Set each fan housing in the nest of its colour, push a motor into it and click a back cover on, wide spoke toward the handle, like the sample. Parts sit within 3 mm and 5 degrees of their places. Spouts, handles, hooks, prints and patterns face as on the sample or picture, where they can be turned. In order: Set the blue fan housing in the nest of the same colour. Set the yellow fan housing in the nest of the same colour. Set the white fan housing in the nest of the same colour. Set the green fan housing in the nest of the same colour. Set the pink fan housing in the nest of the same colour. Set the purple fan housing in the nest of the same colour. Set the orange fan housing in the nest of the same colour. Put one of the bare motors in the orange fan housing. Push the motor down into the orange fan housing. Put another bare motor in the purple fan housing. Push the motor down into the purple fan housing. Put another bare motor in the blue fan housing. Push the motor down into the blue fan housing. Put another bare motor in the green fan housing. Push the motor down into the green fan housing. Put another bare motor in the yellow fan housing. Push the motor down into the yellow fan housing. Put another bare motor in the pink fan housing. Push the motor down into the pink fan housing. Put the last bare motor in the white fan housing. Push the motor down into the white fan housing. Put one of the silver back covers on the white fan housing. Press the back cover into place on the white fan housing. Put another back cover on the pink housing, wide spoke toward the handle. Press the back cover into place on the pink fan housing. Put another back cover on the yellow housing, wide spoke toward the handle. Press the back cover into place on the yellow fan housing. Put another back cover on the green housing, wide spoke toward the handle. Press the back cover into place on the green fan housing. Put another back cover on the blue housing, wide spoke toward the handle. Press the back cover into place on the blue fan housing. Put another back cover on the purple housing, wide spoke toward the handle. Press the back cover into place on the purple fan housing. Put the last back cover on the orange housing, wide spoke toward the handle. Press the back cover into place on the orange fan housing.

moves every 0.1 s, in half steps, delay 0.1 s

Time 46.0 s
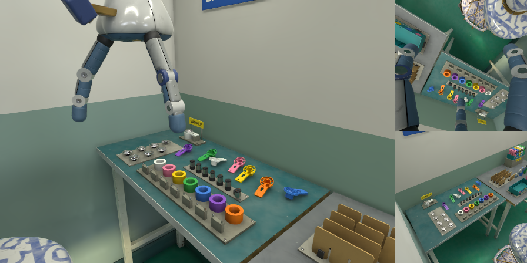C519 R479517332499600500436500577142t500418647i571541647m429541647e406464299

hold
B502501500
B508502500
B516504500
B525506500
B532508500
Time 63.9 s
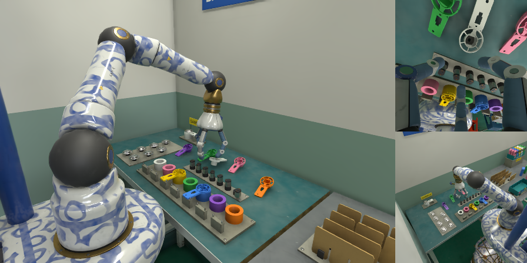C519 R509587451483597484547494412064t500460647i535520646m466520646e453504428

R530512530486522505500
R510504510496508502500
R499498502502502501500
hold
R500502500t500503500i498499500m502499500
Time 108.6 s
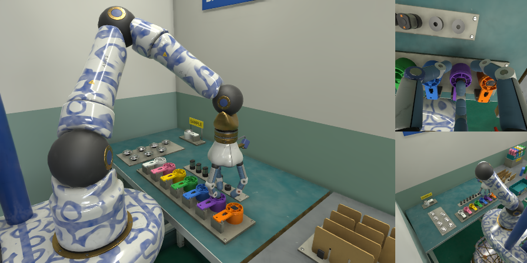C519 R516590393498600499526500403036t500473647i523513647m479511641e451485413

Rm496504509
R504520505m495504510
R502502507m494505510
R503484512504504498500m493506509
R502478538504524498500m493506507
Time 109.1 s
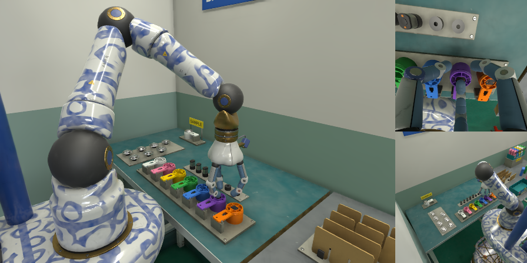C519 R516588394497600499526500403037t500473647i523513647m478513648e449485412

R499478569502548497500m495503503
R499484593501562496500m502498497
R497496599500564497500m505496495
R499508586498556499500
R499514566500544500500
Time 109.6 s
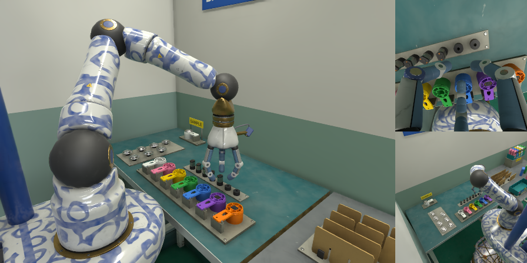C519 R515585414499600499480499402038t500473647i523513647m476514648e440495422

R498512536501526498500
R499504512m500500499
hold
hold
hold
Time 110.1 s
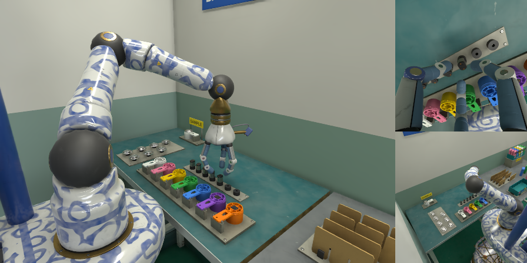C519 R515587420499600499465499406037t500473647i523513647m477513646e439498424

hold
R501518498t500505500i495497500m504498500e506512509
R501534498e511518513
R501530498t500505500i495497500m504497500e510514510
R498516499502500501500t500505500i495497500m504497500e505506504
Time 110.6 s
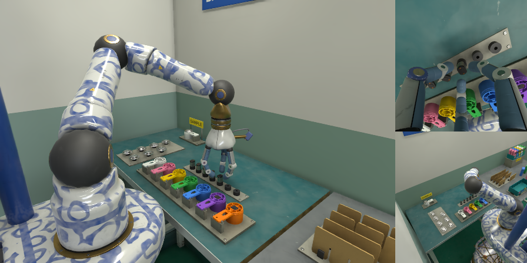C519 R515592420499600499465499406028t500478647i519511647m481512646e440501426

Rt500505500i495497500m504497500
R500502500t500505500i495497500m504498500
Rt500505500i495497499m504498500
Rt500505500i495497499m504498500
R500498500t500500499i499500500m504498500
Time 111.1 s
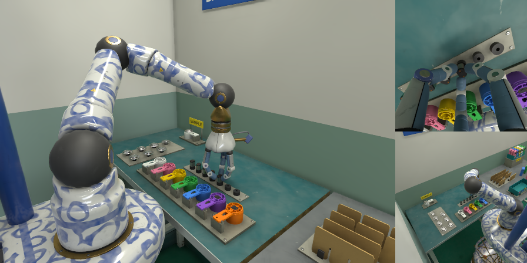C519 R515593420499600500465499406015t500485647i513507647m486508647e441501426

R500492500t500502499i497498499m503498499
R500476500t500506497i492495496m506496496
R500458497500496500500
R492452487500474500500
R484458478500448500500i493496496
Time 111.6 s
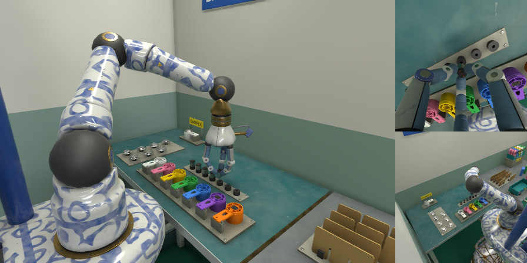C519 R515585419499600500472500404014t500486646i512507647m487508646e439496423

R478470469500432503500
R476482465500426503500i492495496m507497497e492452454
R476492465502422501500t500507497i491495495m508496496e493454452
R475496467500422500500i491494495
R476496465500422500500
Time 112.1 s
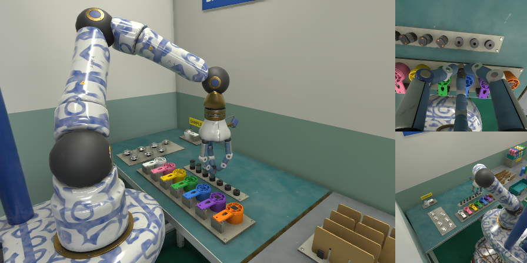C519 R509581410499600501538501407013t500486646i512507647m487508646e436483410

R476498465499422502500
R475500467499422502500
R475504467500424500500
R480508470500434500500
R484510478500446500500
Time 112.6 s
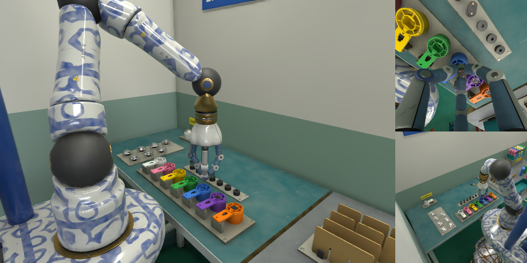C519 R502581401498600501588502452013t500486646i512507647m487508646e437472393

R491506488500470500500
R496502495500490500500
Rt500506498i492495496m506496497
Rt500505498i494496496m505497498
R500502500
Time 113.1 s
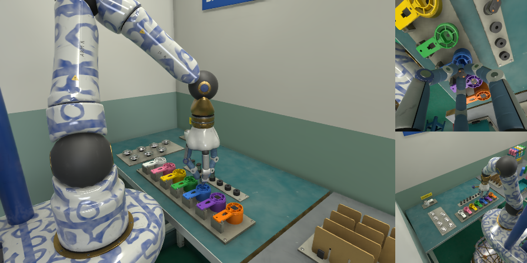C519 R501582400498600501594502465013t500486647i512507647m486508646e438470390

R500510500501502498500
R502520501504502495500
R500524503
R500522500
R500516500
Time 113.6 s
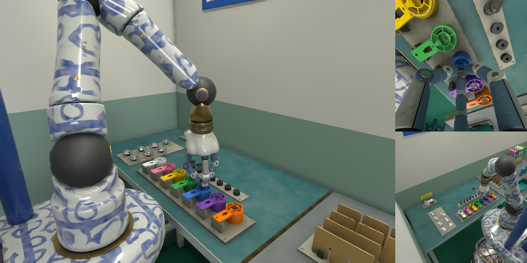C519 R501587400500600502593501464014t500486647i512507646m486508646e440471391

R500510500
R500506500
hold
hold
Rt500504498i494496497
R500502500t500501499i498499499m502499499
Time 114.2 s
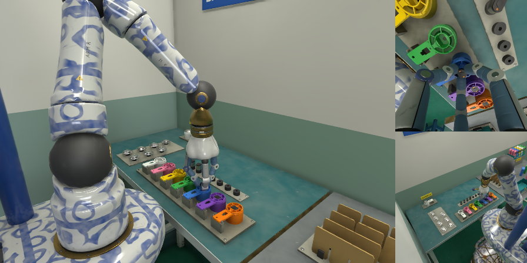C519 R501588400500600502593501464013t500486646i512507646m486508646e441471391

Rt500499500i501500500m499500500
R500500500t500499500i501501500m499501500
R500496500t500498500i501501499m498501500
R500494503500504500500t500497500i502501500m497502500
R505492514497526500500t500494500i505503500m495503500
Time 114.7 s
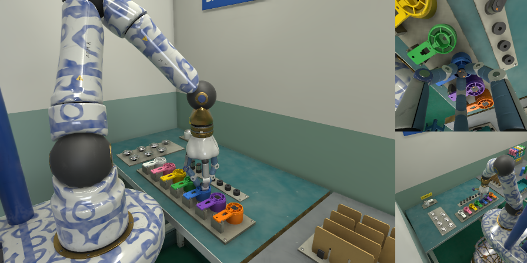C519 R501588400500600502593501464017t500484646i514508646m485509646e441471391

R508494526496550502500t500490500i509505500m492505500e479530556
R509500532496558502500m494503500e483536564
R510506527499552502500e491534556
R507516515499532502500
R502524504
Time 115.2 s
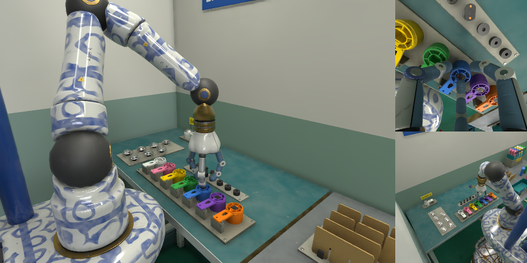C519 R504588406499600499571500430037t500474646i523513646m477513646e438479405

R500526500m499501501
R499528502m498501503
R499526504m497502505
Rm496503507
Rt500498501m495504508
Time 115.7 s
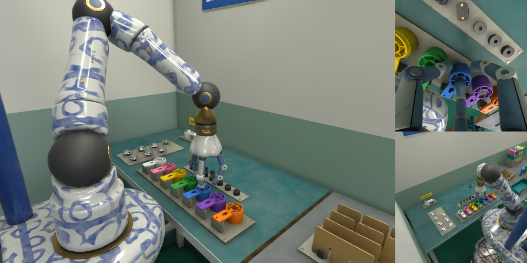C519 R504590406498600497569499428035t500474646i523513646m479511641e439480407

Rm495504509
R500518507m494505510
R500502507t500498501m493505510
R502484511506494499500t500498501m492506510
R508478530506472499500t500498501m492506507
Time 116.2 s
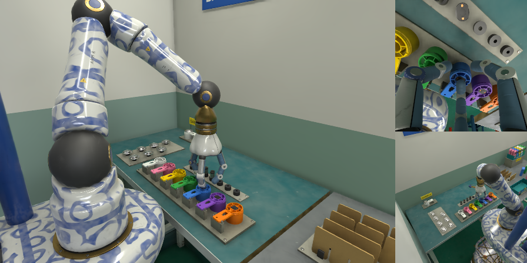C519 R504589406498600497570499428037t500473647i523513646m478513647e438480406

R517476552506448499500t500500499m494504503
R523484567504432501500t500501499m502498497
R527496572503428502500m505497495e532506511
R523508564502436501500m504497495e530512520
R516514549503450500500e524512518
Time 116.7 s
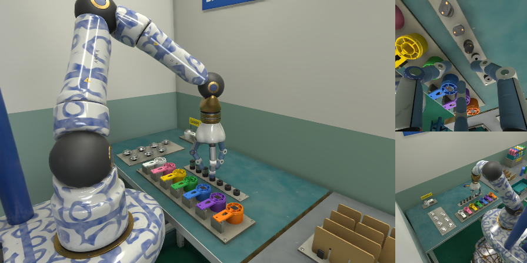C519 R509585421498600499596502471039t500473646i523513646m476514648e443480406

R510512527503472500500m501499499
R503504510503490500500
hold
hold
R501518498t500502500i498499500m502499500
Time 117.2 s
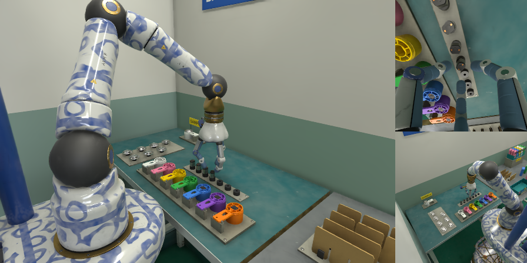C519 R510587426498600500599502489038t500473646i523513646m477513646e445481407

R501534498t500504500i497498500m504498500
R498530499t500504500i497498500m504498500
R498514499501500498500t500504500i496498500m504498500
R498504499t500504500m504498500
Rt500504500i496498500m504498500
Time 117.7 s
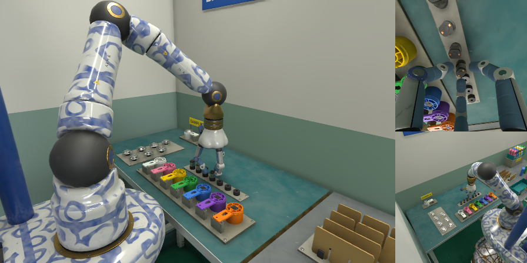C519 R510592426499600501599501489028t500478646i519511646m482511646e447482409

Rt500504500m504497500
Rt500504500i496498500m504497500
R500498500t500504500i496498500m504497500
R502494501t500504500i496498500m504498500
R501478498t500504500i496498500m505498500
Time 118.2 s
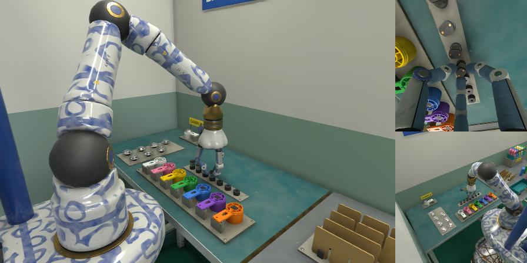C519 R510592426499600501599501489016t500484646i515509647m487507647e447482409

R498460496500496500500t500502499i497498498m504498498
R484452488500480500500t500504497i493496496m507496495
R472454477499462502500t500506497i491495495m509494494
R460466466499444502500t500506497
R454482461497434500500m508495496e487460423
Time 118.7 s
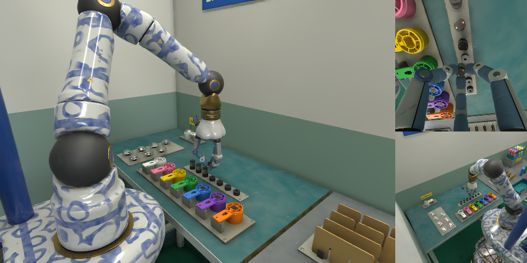C519 R506582423499600501600501508013t500485646i514508646m488506646e443473396

R451492459498428499500e492464420
R450500461500430500500
R456508465499440502500
R467512474497454500500
R482508487498474499500
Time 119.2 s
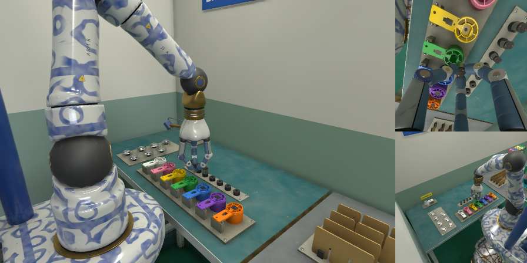C519 R494582413499600500578501563013t500486646i513508646m488506646e444466377

hold
R498500499499500502500
R500500500
hold
R500502500
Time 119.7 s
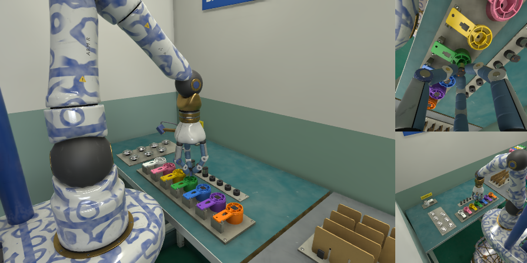C519 R492582412499600500573501568013t500486646i513508646m488506646e444466376

R500510500500498500500
R500520500
R502524501503498500500
R500522500
R501514498
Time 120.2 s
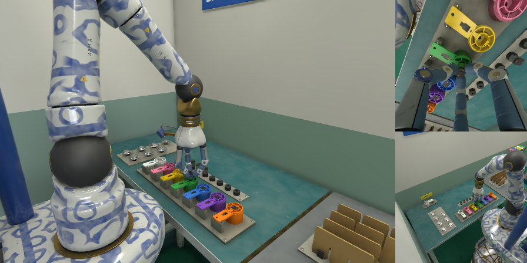C519 R493586412499600501572500569013t500486646i513508646m488506646e444467381

R500510500
hold
R500502500
hold
hold
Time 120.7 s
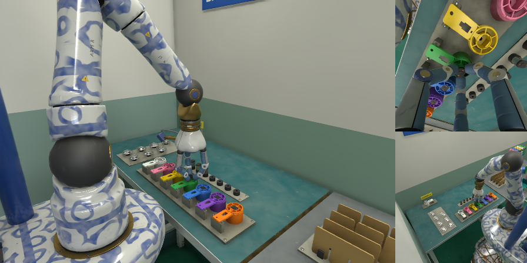C519 R493588412499600501572500569013t500486646i514508646m488506646e444467382

Rt500504498i494497497m506497497
R500502500t500501499i498499499m502499499
Rt500499500i501500500m499500500
R500500500t500499500i501501500m499501500
R500496500t500498500i502501500m498501500
R502492501t500498500i502501500m498501500
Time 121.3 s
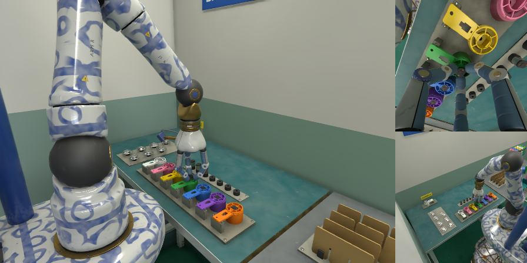C519 R493588412499600501572500569017t500484646i515509646m487507646e444467382

R510492510t500494500i505503500m494504500
R519494519t500491500i507505500m491506500
R521500523i506504500
R519506519497500500500
R512516511
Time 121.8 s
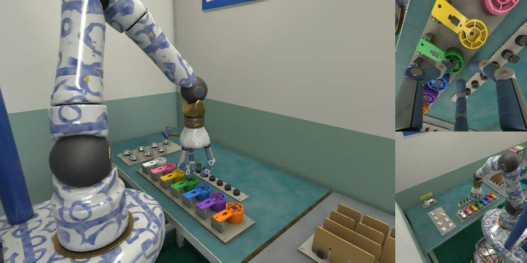C519 R496588416499600500572501569036t500474646i522513646m478513646e445469388

R505524504500500500500
R501526498t500498501e503510522
R500530500t500496503e503512522
R500528503t500493505e503510517
Rt500491506
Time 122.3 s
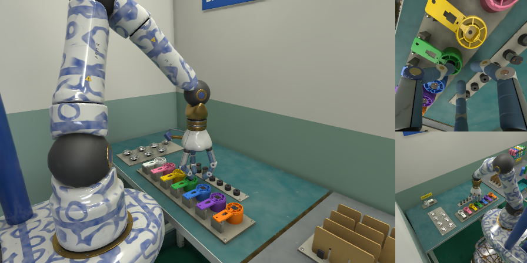C519 R497590416497600499572503569033t500480642i523513646m477513646e445471392

Rt500489507
Rt500488508
R502522504t500486508
R502504504t500485508
R502486507504504495500t500484508
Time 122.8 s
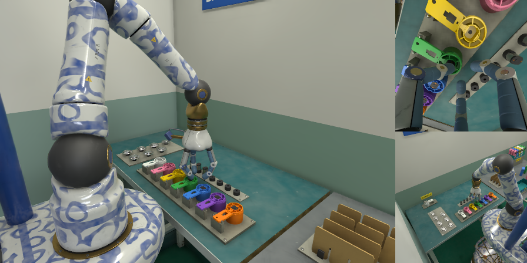C519 R497589416497600498572503569035t500477645i523513646m477513646e445471392

R508478523504528495500t500485506
R517476545502554497500t500493502
R526484559501572498500t500506497
R527496562500576500500t500509496e485538571
R523508554500566500500t500508496e489542569
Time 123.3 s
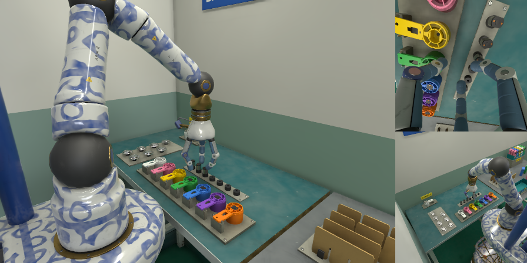C519 R502585428498600499596502528040t500469648i523513646m477513646e442476401

R516514542501550498500t500504498e495536554
R511510523501528498500
R504502508
R500500500502502501500
hold
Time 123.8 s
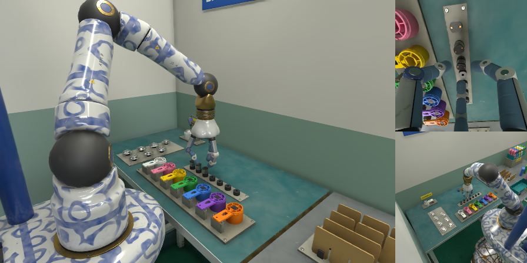C519 R504587433498600500600502504038t500473646i523513646m477513646e441481408

hold
R498518499501500498500t500502500i498499500m502499500
R498536499t500504500i496498500m503498500
R500532500t500504500i496498500m503498500
R500516500t500504500i496498500m504498500
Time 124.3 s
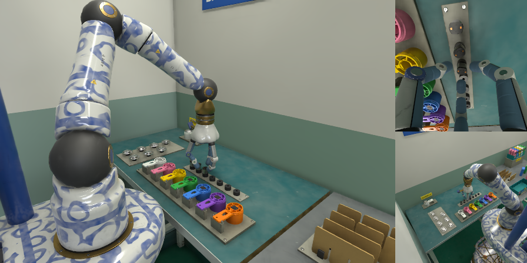C519 R504592433499600500600501504031t500476646i520512646m480512646e442483410

Rt500504500i496497500m504498500
Rt500504500i496497500m504498500
Rt500504500i496497500m504498500
Rt500504500i496498500m504498500
R500498500t500504500i496498500m504497500
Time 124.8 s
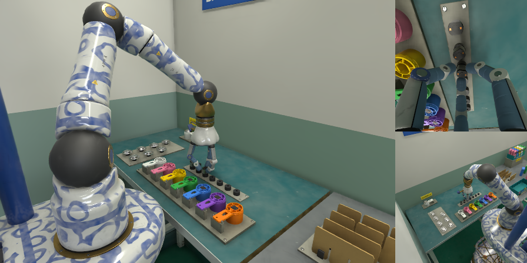C519 R504593433499600500600501504018t500483646i514508647m485509646e442483410

R500492500t500504500i496498500m504497500
R500476500t500504500i498499500m500499500
R498458499500504500500t500502499i496498498m503498498
R485452494500528500500t500504497i492495495m508496495
R469456488500552500500t500506496i491494494m510494494e452488477
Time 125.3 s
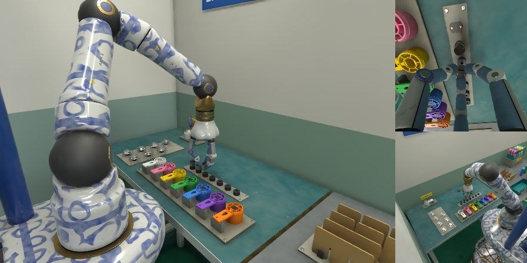C519 R502585433499600500600501496014t500485646i512507647m487508646e440480406

R460470483500568500500t500506497i492495495m509495495e443496486
R457484481500576500500i492496496m508496496
R455492480499580502500
R455496480497580500500
R455500480498578499500
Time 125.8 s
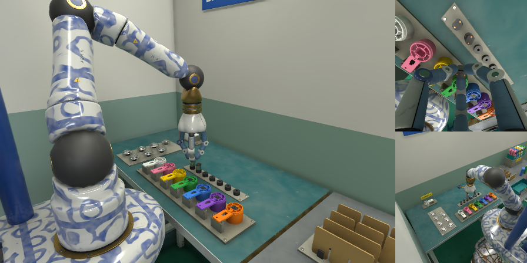C519 R491580428499600500575501434013t500485646i512507646m487507646e424480403

R457504481500576500500
R463508483500568500500e447528508
R471512486499554502500e459528512
R483508493499530502500
hold
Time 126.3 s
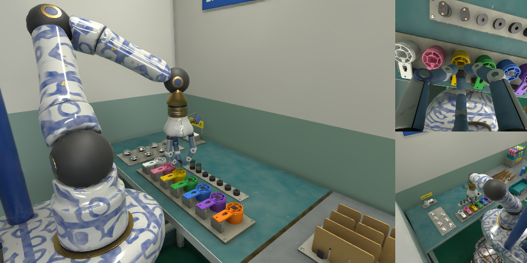C519 R483582424499600500531500405013t500485646i512507646m487507646e412485404

hold
hold
R501512498501502498500
R501522498502504497500
R500524500
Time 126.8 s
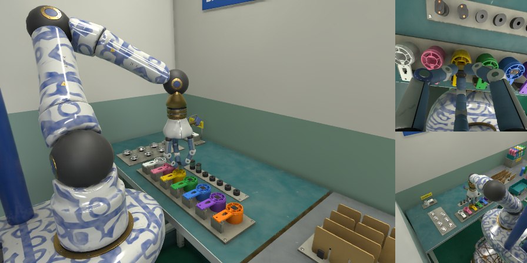C519 R483585424500600501529501404013t500485646i512507646m487507646e413486405

R500520500
R502516501
R502510501
R500504500
hold
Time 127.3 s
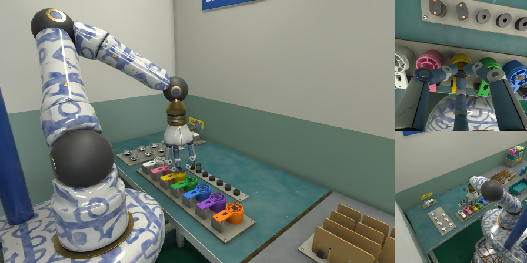C519 R483588424500600501529501404013t500485646i512507646m487507646e414487407

R500500500
hold
Rt500504498i493497497m506497497
R500500500t500501499i498499499m502499499
R500502500t500499500i501500500m499500500
R500500500t500499500i501501500m499501500
Rt500498500i502501500m498501500
R500496500t500498500i502501500m498501500
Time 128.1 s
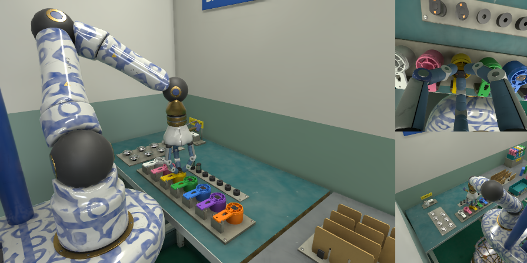C519 R483589424500600501529501404016t500484646i514507646m486508646e414487406

R502492501t500494500i506504500m495503500
R508492509t500492500i509505500m492505500
R517494517499500502500t500493501m493504501
R521500523498500503500
R519506519t500498500i502502500
